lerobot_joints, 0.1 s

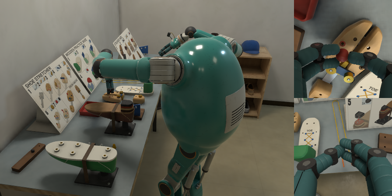R joints 15 68 3 124 72 -61 97, 470 -301 221, 66 39 -64, 51 -86 0, 0, tips 0 -5 145, 12 3 146, -12 4 146. L joints 81 30 -72 63 -97 86 16, 542 97 61, -5 2 -100, 84 -54 -5, 11, tips 0 15 129, 12 -13 130, -12 -12 130. Torso joints 488. Base. Camera -641 1038 834, 60 -64 -48, -73 -68 0
{"right_j1.pos": 15.2, "right_j2.pos": 68.4, "right_j3.pos": 3.0, "right_j4.pos": 124.3, "right_j5.pos": 71.8, "right_j6.pos": -61.2, "right_j7.pos": 97.4, "right_grip.pos": 0, "right_thumb_x.pos": 0.0, "right_thumb_y.pos": -5.2, "right_thumb_z.pos": 144.7, "right_index_x.pos": 11.5, "right_index_y.pos": 2.9, "right_index_z.pos": 146.2, "right_middle_x.pos": -11.5, "right_middle_y.pos": 3.6, "right_middle_z.pos": 146.0, "left_j1.pos": 81.3, "left_j2.pos": 30.3, "left_j3.pos": -72.1, "left_j4.pos": 63.0, "left_j5.pos": -97.0, "left_j6.pos": 85.7, "left_j7.pos": 15.6, "left_grip.pos": 9, "left_thumb_x.pos": 0.0, "left_thumb_y.pos": 15.4, "left_thumb_z.pos": 129.0, "left_index_x.pos": 11.5, "left_index_y.pos": -12.8, "left_index_z.pos": 130.4, "left_middle_x.pos": -11.5, "left_middle_y.pos": -12.3, "left_middle_z.pos": 130.5, "t1.pos": 487.6, "forward.pos": 0.0, "left.pos": 0.0, "turn_left.pos": 0.0}

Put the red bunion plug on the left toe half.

{"right_j1.pos": 15.2, "right_j2.pos": 68.4, "right_j3.pos": 3.0, "right_j4.pos": 124.3, "right_j5.pos": 71.7, "right_j6.pos": -61.3, "right_j7.pos": 97.5, "right_grip.pos": 0, "right_thumb_x.pos": 0.0, "right_thumb_y.pos": -3.6, "right_thumb_z.pos": 144.1, "right_index_x.pos": 11.5, "right_index_y.pos": 1.1, "right_index_z.pos": 145.3, "right_middle_x.pos": -11.5, "right_middle_y.pos": 2.8, "right_middle_z.pos": 146.4, "left_j1.pos": 80.8, "left_j2.pos": 30.3, "left_j3.pos": -72.3, "left_j4.pos": 62.7, "left_j5.pos": -97.3, "left_j6.pos": 85.1, "left_j7.pos": 15.3, "left_grip.pos": 0, "left_thumb_x.pos": 0.0, "left_thumb_y.pos": 12.7, "left_thumb_z.pos": 128.0, "left_index_x.pos": 11.5, "left_index_y.pos": -10.5, "left_index_z.pos": 129.2, "left_middle_x.pos": -11.5, "left_middle_y.pos": -9.5, "left_middle_z.pos": 128.8, "t1.pos": 487.6, "forward.pos": 0.1, "left.pos": 0.2, "turn_left.pos": 0.0}
